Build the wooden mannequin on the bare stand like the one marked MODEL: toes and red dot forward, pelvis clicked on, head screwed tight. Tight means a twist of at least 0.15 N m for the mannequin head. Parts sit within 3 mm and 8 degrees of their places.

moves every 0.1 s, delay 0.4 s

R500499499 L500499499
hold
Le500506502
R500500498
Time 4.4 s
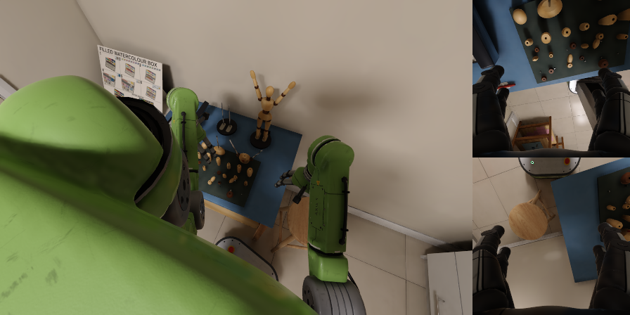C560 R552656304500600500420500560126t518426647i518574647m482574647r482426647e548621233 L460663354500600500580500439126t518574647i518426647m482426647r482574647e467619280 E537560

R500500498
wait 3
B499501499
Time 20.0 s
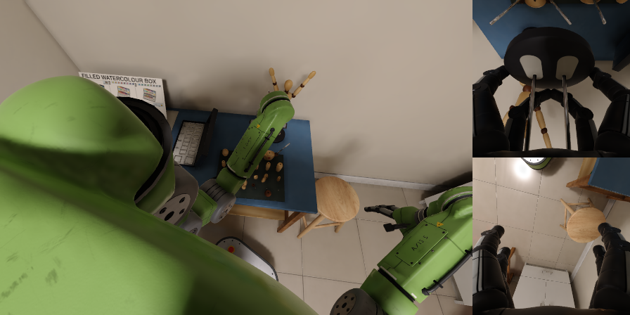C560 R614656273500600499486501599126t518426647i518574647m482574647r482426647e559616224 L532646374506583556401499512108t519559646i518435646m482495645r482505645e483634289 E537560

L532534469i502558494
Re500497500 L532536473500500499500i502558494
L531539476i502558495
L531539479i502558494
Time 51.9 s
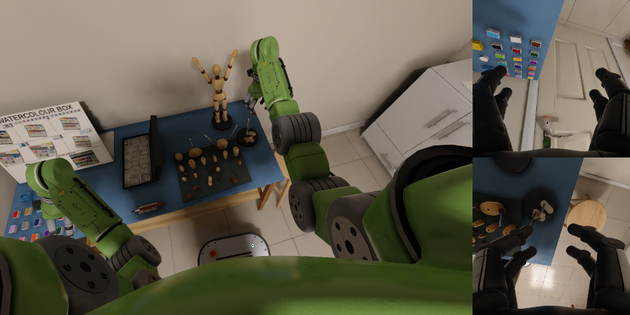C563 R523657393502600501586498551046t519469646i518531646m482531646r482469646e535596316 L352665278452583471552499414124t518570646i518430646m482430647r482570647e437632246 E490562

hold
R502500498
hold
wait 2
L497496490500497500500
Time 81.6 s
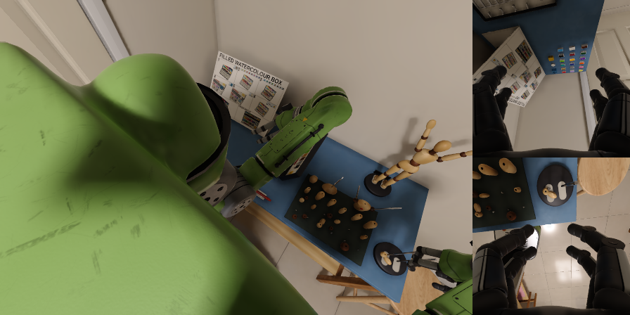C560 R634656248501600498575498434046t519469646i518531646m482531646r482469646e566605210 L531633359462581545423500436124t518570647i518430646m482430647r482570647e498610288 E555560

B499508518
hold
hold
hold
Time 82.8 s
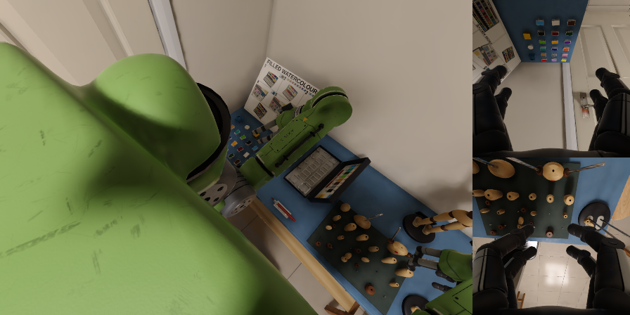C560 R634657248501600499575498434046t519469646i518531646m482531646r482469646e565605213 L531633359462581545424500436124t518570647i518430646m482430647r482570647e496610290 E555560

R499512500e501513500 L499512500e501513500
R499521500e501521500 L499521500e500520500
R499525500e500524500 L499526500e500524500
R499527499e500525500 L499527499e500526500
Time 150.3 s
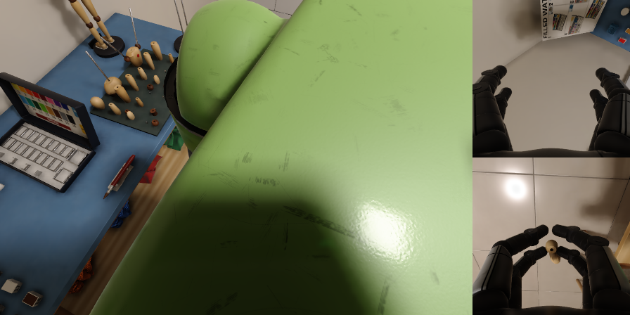C566 R507716376500600500405500532004t518489644i518509643m482515645r482486645e500638301 L338506221430566471572564472124t518570647i518430646m482430647r482570647e420529219 E423566

R500481500e500479501 L501482498e499483500
R501485499e500481501 L501485499e499486501
R500488499e500486501 L501489499e499489501
R500492499e500492500 L501492499e500493500
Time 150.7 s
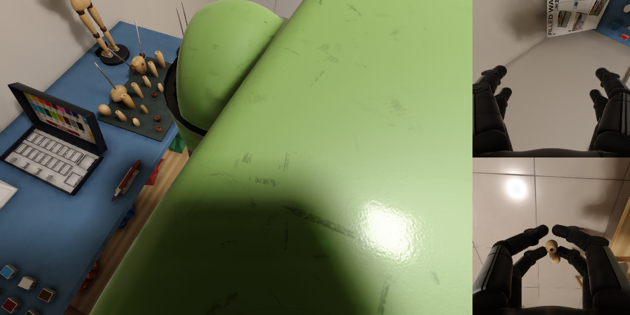C566 R507716376500600500405500532004t518489644i518509643m482515645r482486645e500637301 L338506221430566471572564472124t518570647i518430646m482430647r482570647e420529219 E423566

hold
hold
hold
hold
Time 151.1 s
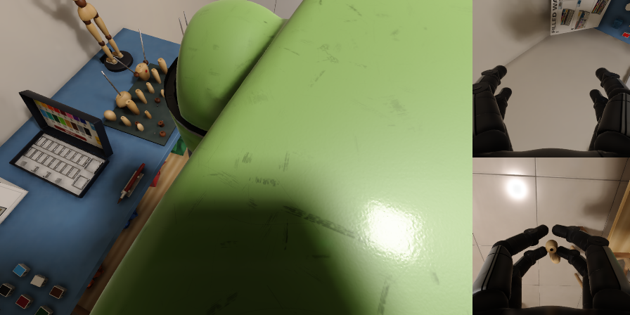C566 R507718376500600500405500532004t518489644i518509643m482515645r482486645e500637302 L338507221430566471572564472124t518570647i518430646m482430647r482570647e419530219 E423566

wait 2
R500498499 L501498498
R500495500e500495500 L501495498e499495500
R501489500e500489501 L501489498e499490500
R501482500e500483500 L501483498e500484500
R501477499e500481499 L501478499e500478500
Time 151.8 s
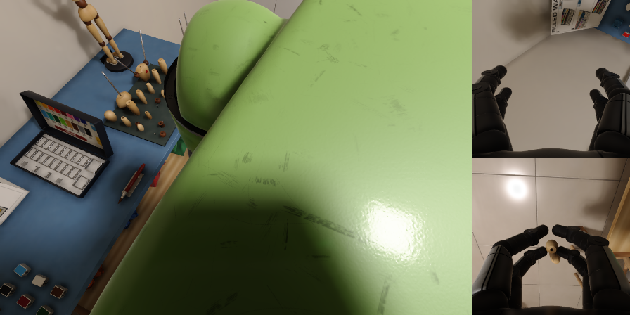C566 R507718376500600500405500532004t518489644i518509643m482515645r482486645e500636301 L338507221430566471572564472124t518570647i518430646m482430647r482570647e419530219 E423566

R500474499e500480499 L502474499e500474500
R500475499e500479500 L502475498e500476500
R500478500e500479501 L501478498e499479500
R501479500e500479501 L500479498e499480500
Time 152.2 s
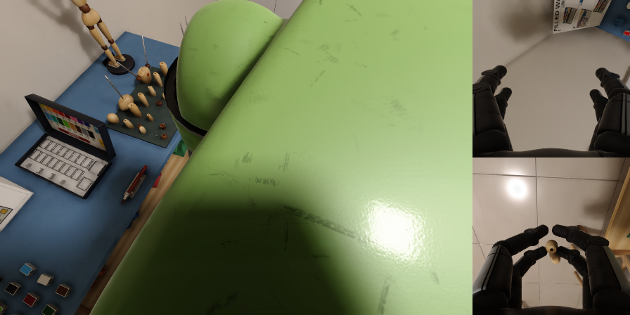C566 R507717376500600500405500532004t518489644i518509643m482515645r482486645e501637301 L338507221430566471572564472124t518570647i518430646m482430647r482570647e419530219 E423566

R501477500e500479500 L501478499e500478500
R500478499e500479500 L501479498e500479500
R500478499e500479500 L502478498e500479500
R500480499e500479500 L501479498e499480500
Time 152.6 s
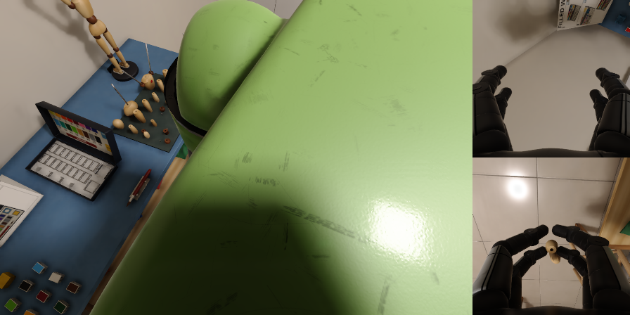C566 R507716376500600500405500532004t518489644i518509643m482515645r482486645e500637301 L338506221430566471572564472124t518570647i518430646m482430647r482570647e419529219 E423566

R501479499e500479500 L501479499e499480501
R501478499e500479500 L501479499e499480500
R501478500e500479500 L501479498e500479500
R500478500e500480501 L501478498e500479500
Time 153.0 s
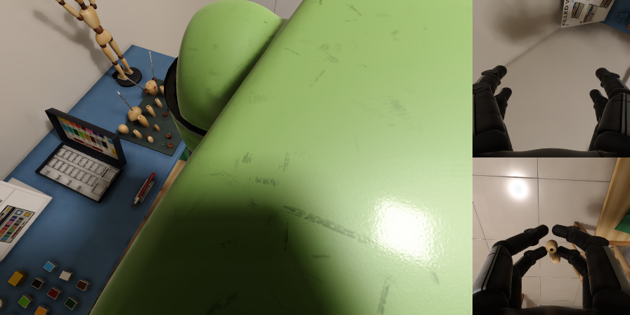C566 R507716376500600500405500532004t518489644i518509643m482515645r482486645e500637301 L338505221430566471572564472124t518570647i518430646m482430647r482570647e420529219 E423566

R500479500e500480501 L501480498e499480500
R500479499e500480500 L502480498e499481500
R501479499e500480500 L501480498e500480500
R501481499e500480500 L501481498e499482500
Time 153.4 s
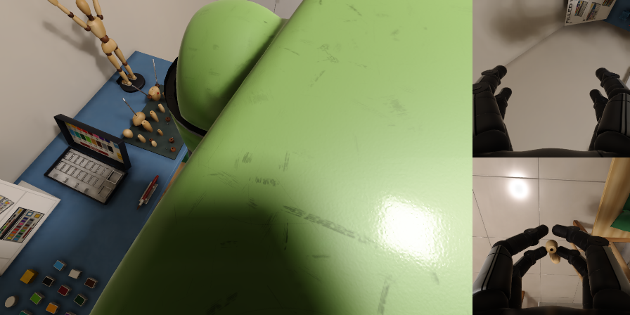C566 R507716376500600500405500532004t518489644i518509643m482515645r482486645e501637301 L338506221430566471572564472124t518570647i518430646m482430647r482570647e420529219 E423566

R501487499e500481502 L501486498e499487501
R500493499
L501498499
hold
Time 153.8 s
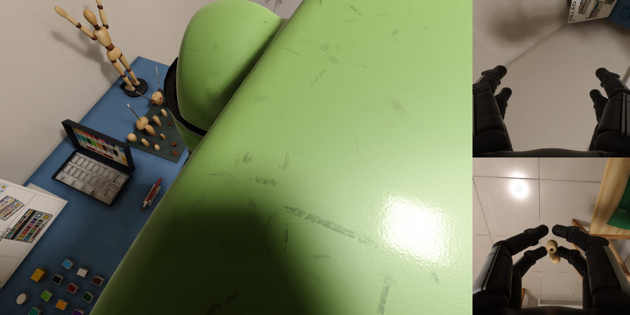C566 R507716376500600500405500532004t518489644i518509643m482515645r482486645e501637301 L338506221430566471572564472124t518570647i518430646m482430647r482570647e420529219 E423566

hold
hold
hold
hold
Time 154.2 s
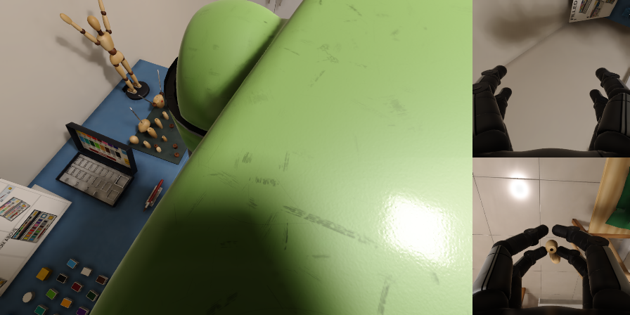C566 R507718376500600500405500532004t518489644i518509643m482515645r482486645e500636301 L338507221430566471572564472124t518570647i518430646m482430647r482570647e419530219 E423566

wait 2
B500498499
B500496498
B500494497
B501493496
B501492495
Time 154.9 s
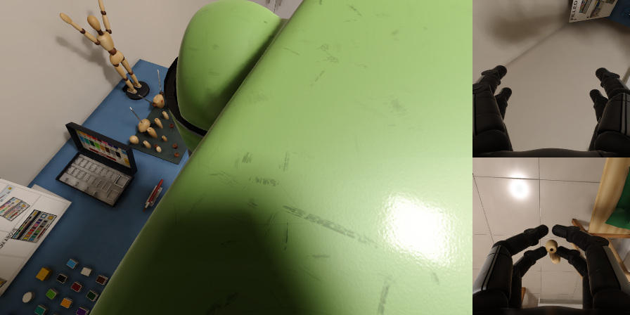C566 R507717376500600500405500532004t518489644i518509643m482515645r482486645e501636301 L338507221430566471572564472124t518570647i518430646m482430647r482570647e419529219 E423566

B501491494
B500490494
B500489494
B501489494
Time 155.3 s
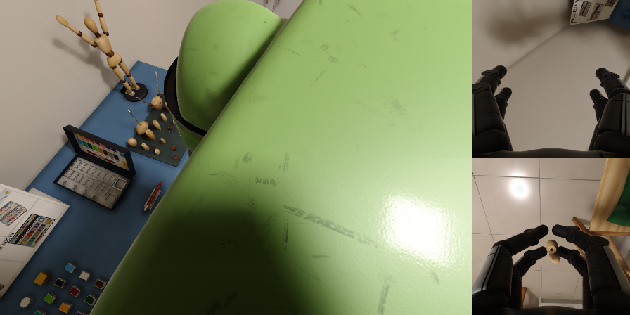C566 R507717376500600500405500532004t518489644i518509643m482515645r482486645e500636301 L338507221430566471572564472124t518570647i518430646m482430647r482570647e419529218 E423566

B501489494
B501490494
B500490494
B500491494
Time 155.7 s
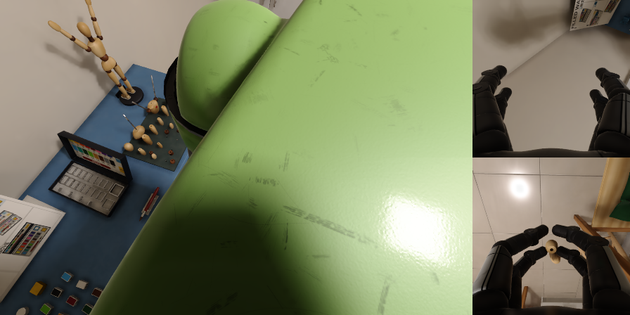C566 R507717376500600500405500532004t518489644i518509643m482515645r482486645e500636301 L338507221430566471572564472124t518570647i518430646m482430647r482570647e420529218 E423566

B500492495
B501493496
B501494497
B500496498
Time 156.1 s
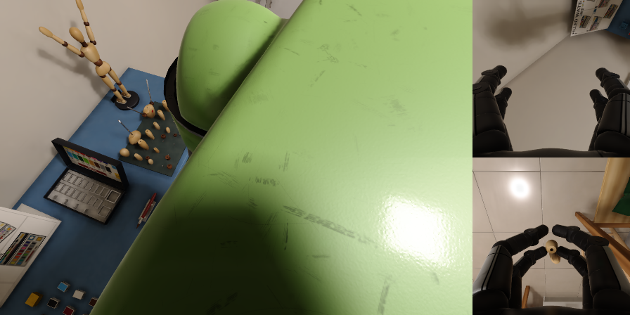C566 R507717376500600500405500532004t518489644i518509643m482515645r482486645e500636301 L338507221430566471572564472124t518570647i518430646m482430647r482570647e420529218 E423566

hold
hold
B500499499
B500497498
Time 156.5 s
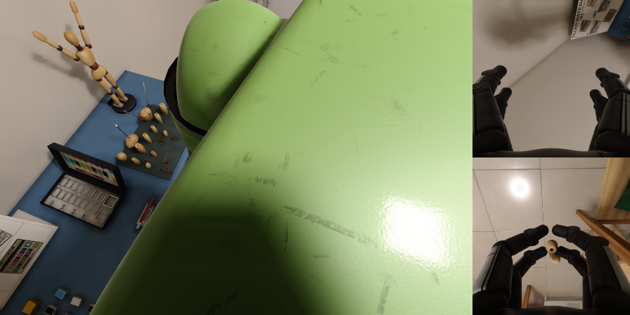C566 R507717376500600500405500532004t518489644i518509643m482515645r482486645e500636301 L338507221430566471572564472124t518570647i518430646m482430647r482570647e419529218 E423566

B501495497
B501493497
B501492496
B500491495
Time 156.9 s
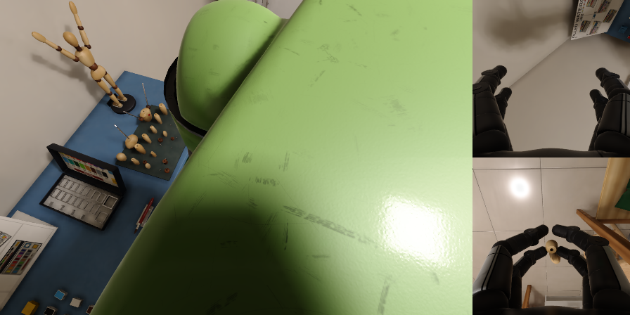C566 R507717376500600500405500532004t518489644i518509643m482515645r482486645e500636302 L338507221430566471572564472124t518570647i518430646m482430647r482570647e419529219 E423566

B500491494
B500490494
B501489494
B501489494
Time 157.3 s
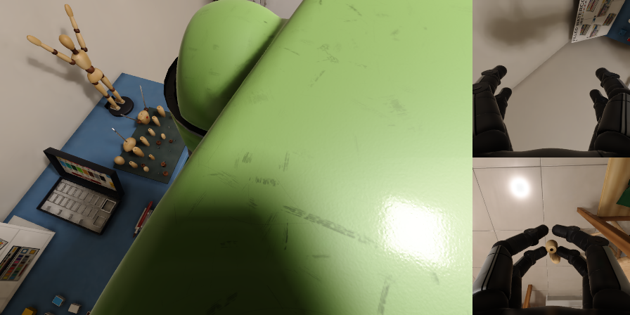C566 R507717376500600500405500532004t518489644i518509643m482515645r482486645e500636301 L338507221430566471572564472124t518570647i518430646m482430647r482570647e420529218 E423566

B501490494
B501490494
B501490494
B500492495
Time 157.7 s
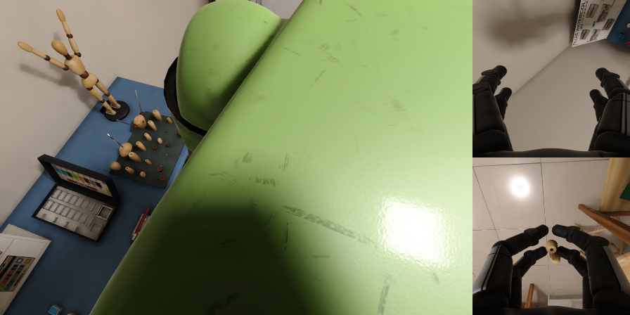C566 R507717376500600500405500532004t518489644i518509643m482515645r482486645e500636301 L338507221430566471572564472124t518570647i518430646m482430647r482570647e419529218 E423566

B500493496
B500495497
B500496498
hold
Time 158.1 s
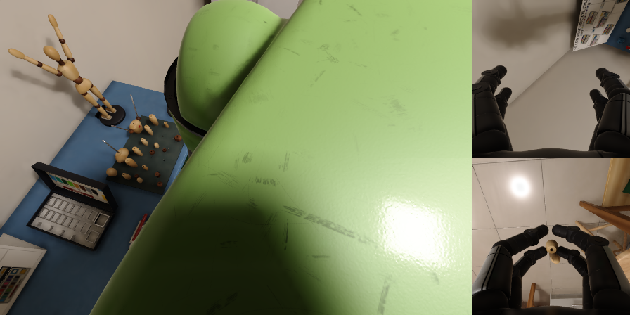C566 R507717376500600500405500532004t518489644i518509643m482515645r482486645e500636301 L338507221430566471572564472124t518570647i518430646m482430647r482570647e420529218 E423566

hold
B501499499
B501497498
B500495497
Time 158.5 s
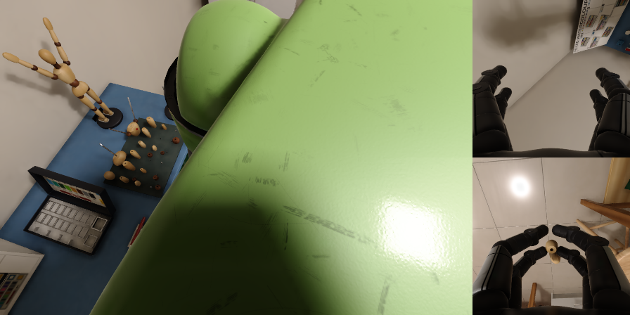C566 R507717376500600500405500532004t518489644i518509643m482515645r482486645e500636301 L338507221430566471572564472124t518570647i518430646m482430647r482570647e419529218 E423566

B500493496
B500492496
B501491495
B501490495
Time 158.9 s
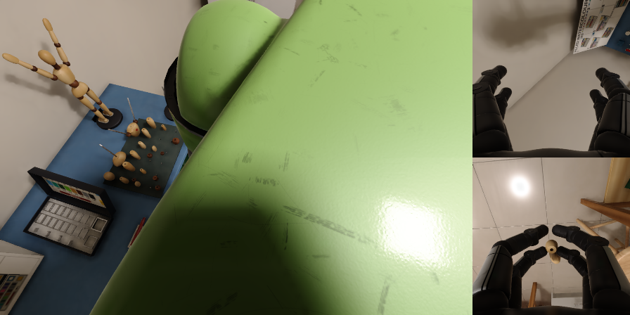C566 R507717376500600500405500532004t518489644i518509643m482515645r482486645e501636302 L338507221430566471572564472124t518570647i518430646m482430647r482570647e420529219 E423566

B501490494
B500490494
B500489493
B501489494
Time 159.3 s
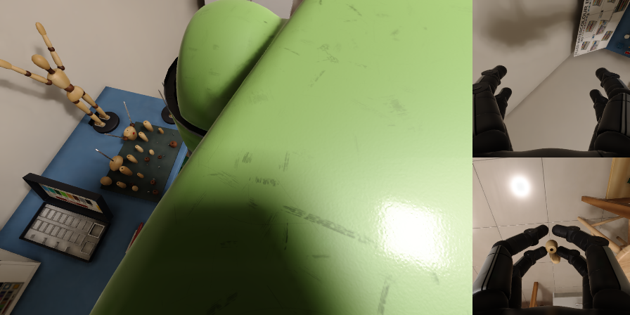C566 R507717376500600500405500532004t518489644i518509643m482515645r482486645e500636301 L338507221430566471572564472124t518570647i518430646m482430647r482570647e419529218 E423566

B501490494
B500491495
B500491495
B501493496
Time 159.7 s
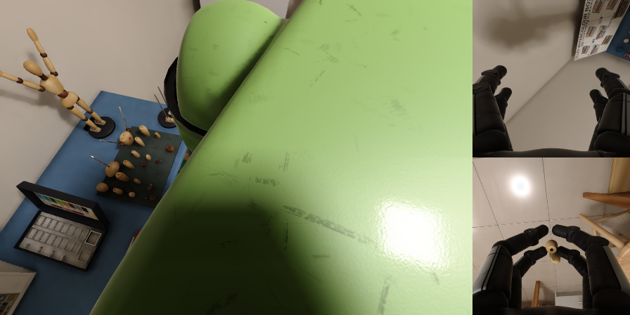C566 R507717376500600500405500532004t518489644i518509643m482515645r482486645e500636301 L338507221430566471572564472124t518570647i518430646m482430647r482570647e420529218 E423566

B501494496
B500496497
B500497498
hold
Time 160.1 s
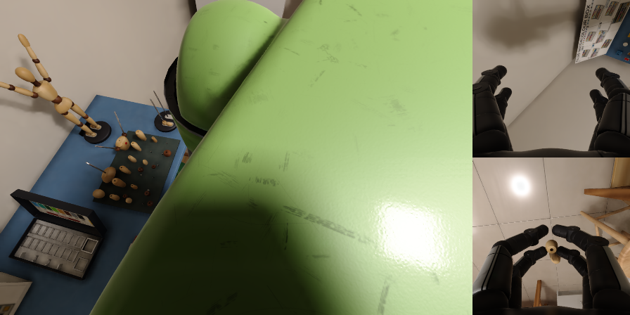C566 R507717376500600500405500532004t518489644i518509643m482515645r482486645e500636301 L338507221430566471572564472124t518570647i518430646m482430647r482570647e419529218 E423566

B500499500
B500498499
B500496498
B500494497
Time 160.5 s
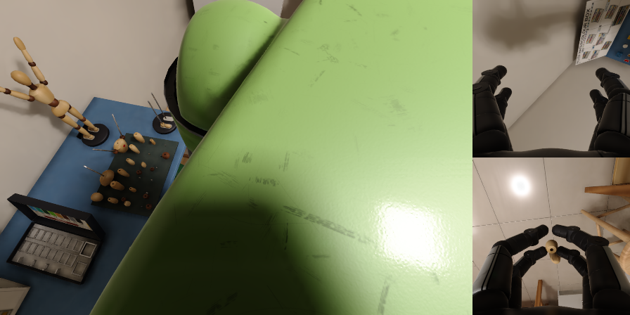C566 R507717375500600500405500532004t518489644i518509643m482515645r482486645e500636301 L338507221430566471572564472124t518570647i518430646m482430647r482570647e419529218 E423566

B500492496
B501491495
B501491494
B501490494
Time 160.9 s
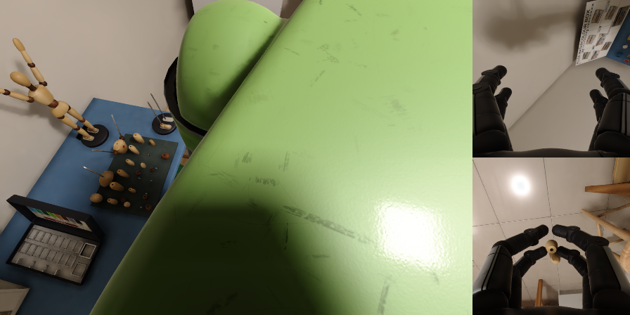C566 R507717376500600500405500532004t518489644i518509643m482515645r482486645e501636302 L338507221430566471572564472124t518570647i518430646m482430647r482570647e420529219 E423566

B500489494
B501489494
B501490494
B501490494
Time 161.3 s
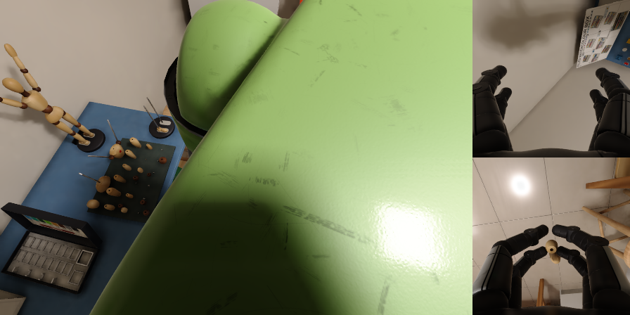C566 R507717376500600500405500532004t518489644i518509643m482515645r482486645e500636301 L338507221430566471572564472124t518570647i518430646m482430647r482570647e419529218 E423566

B500490494
B500491495
B500493496
B500494496
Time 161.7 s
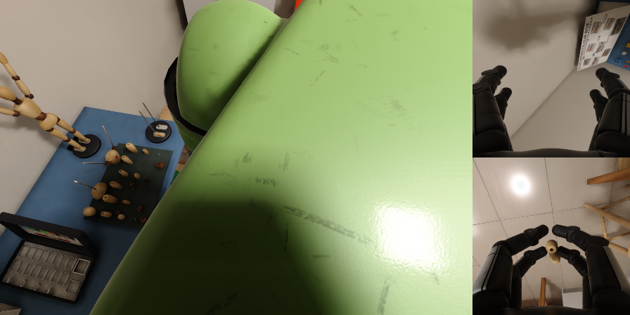C566 R507717376500600500405500532004t518489644i518509643m482515645r482486645e500636301 L338507221430566471572564472124t518570647i518430646m482430647r482570647e419529218 E423566

B500495497
B501497498
hold
B500498499
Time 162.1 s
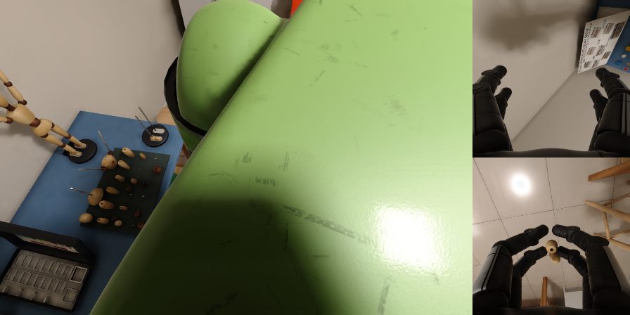C566 R507717375500600500405500532004t518489644i518509643m482515645r482486645e500636301 L338507221430566471572564472124t518570647i518430646m482430647r482570647e419529218 E423566

B500496498
B500494497
B501493496
B500491495
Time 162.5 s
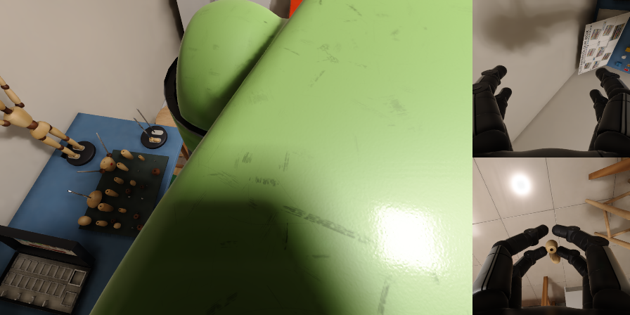C566 R507717375500600500405500532004t518489644i518509643m482515645r482486645e500636301 L338507221430566471572564472124t518570647i518430646m482430647r482570647e419529218 E423566

B501490494
B500490494
B501491495
B500493496
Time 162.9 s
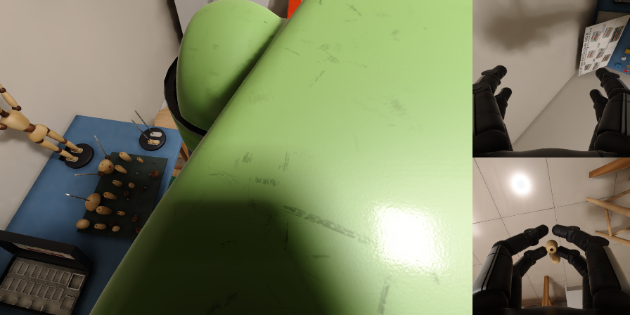C566 R507717376500600500405500532004t518489644i518509643m482515645r482486645e500636301 L338507221430566471572564472124t518570647i518430646m482430647r482570647e419529218 E423566

B500495497
hold
hold
hold
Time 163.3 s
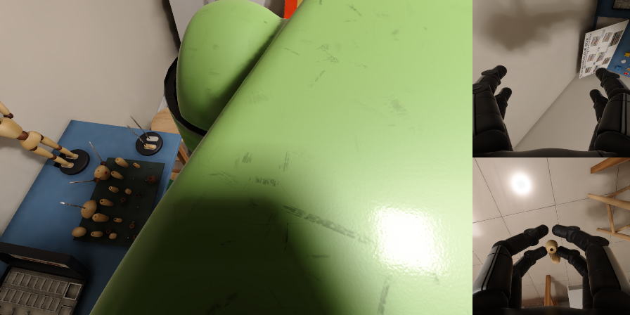C566 R507717376500600500405500532004t518489644i518509643m482515645r482486645e500636301 L338507221430566471572564472124t518570647i518430646m482430647r482570647e419529218 E423566

hold
hold
hold
hold
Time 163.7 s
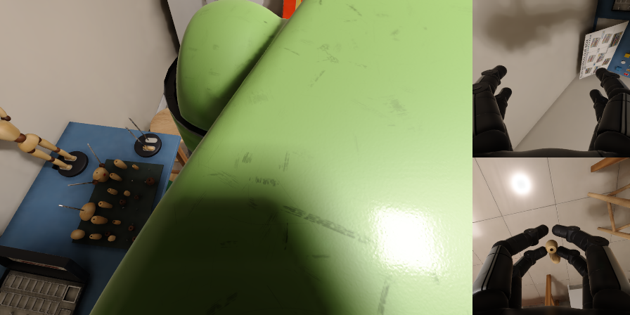C566 R507717376500600500405500532004t518489644i518509643m482515645r482486645e500636301 L338507221430566471572564472124t518570647i518430646m482430647r482570647e419529219 E423566

hold
hold
hold
hold
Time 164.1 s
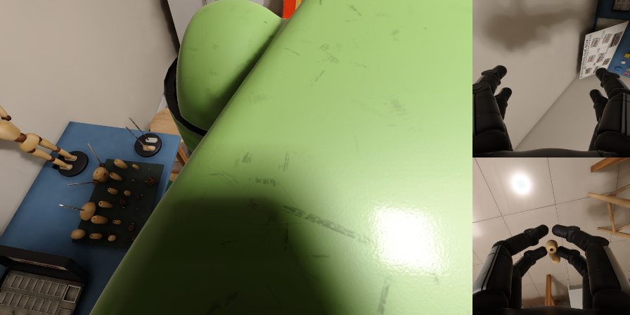C566 R507717376500600500405500532004t518489644i518509643m482515645r482486645e501636301 L338507221430566471572564472124t518570647i518430646m482430647r482570647e420529219 E423566

hold
E511500
E536500
E567500
E590500
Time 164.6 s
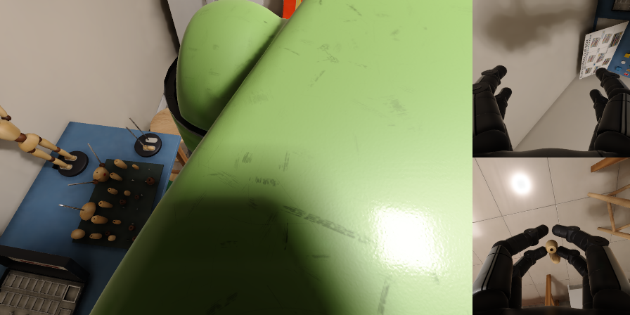C566 R507717376500600500405500532004t518489644i518509643m482515645r482486645e501636301 L338507221430566471572564472124t518570647i518430646m482430647r482570647e420529219 E423566

E592500
E571500
hold
hold
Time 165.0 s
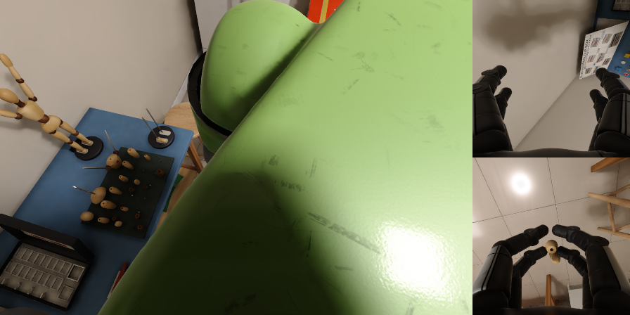C566 R529717373500600500411500546004t518489644i518509643m482515645r482486645e511636300 L338507247427566482567564461124t518570647i518430646m482430647r482570647e418529231 E432566

hold
hold
hold
hold
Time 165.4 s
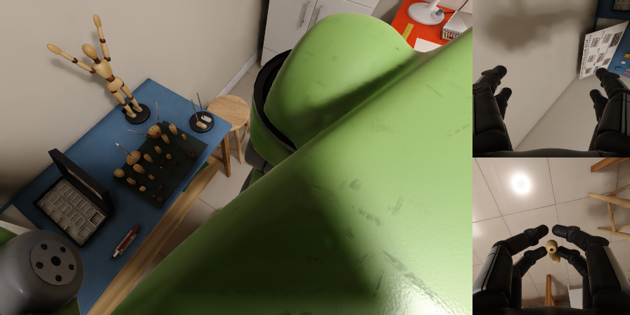C566 R567717359500600500428500569004t518489644i518509643m482515645r482486645e529636294 L348507292425566504553564444124t518570647i518430646m482430647r482570647e420529255 E449566

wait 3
E501499
E516494
E545484
E576472
E596465
E593466
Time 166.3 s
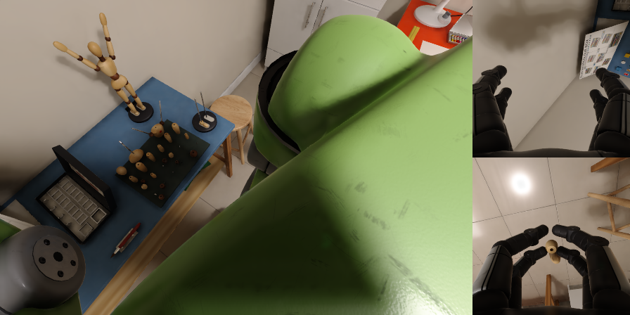C566 R568717358500600500429500570004t518489644i518509643m482515645r482486645e530636294 L348507294425566505552564443124t518570647i518430646m482430647r482570647e421529256 E450566

E569475
hold
hold
hold
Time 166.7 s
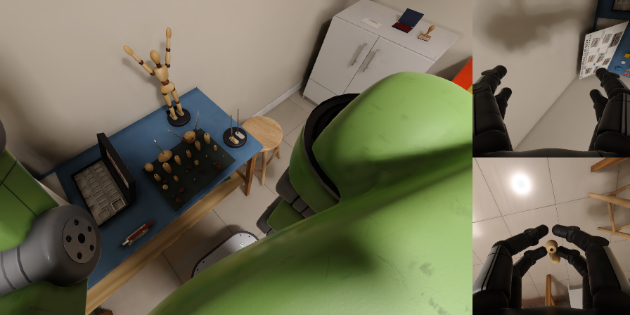C560 R601719331500600500452500588004t518489644i518509643m482515645r482486645e546638280 L372508333429566527533564431124t518570647i518430646m482430647r482570647e430531276 E467560

hold
hold
hold
hold
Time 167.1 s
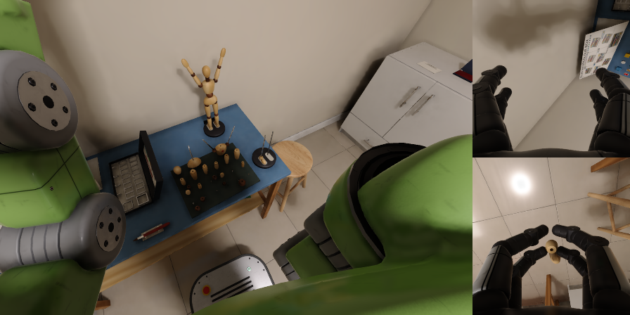C556 R617720309500600500469500595004t518489644i518509643m482515645r482486645e554639270 L393510354435566539520564426124t518570647i518430646m482430647r482570647e439532287 E477556

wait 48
R500497499
R500486499
R499471499
R499454499
R499441499
R500432499
R500430499
